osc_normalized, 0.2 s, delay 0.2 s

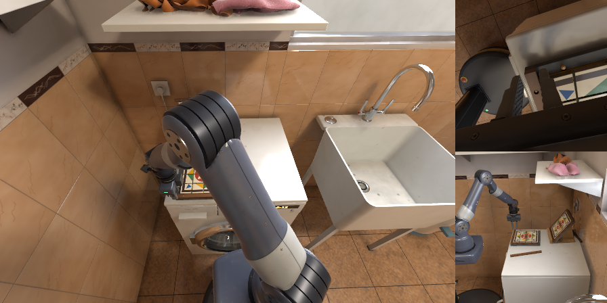R 408 312 47, 0 -1 -100, 100 -8 0, 24. Base. Camera 19 146 711, 66 -7 -75, -11 -99 0

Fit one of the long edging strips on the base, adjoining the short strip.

[0.005, 0.002, -0.028, 0.000, 0.000, 0.000, 0.56, 0.000, 0.000, 0.000]
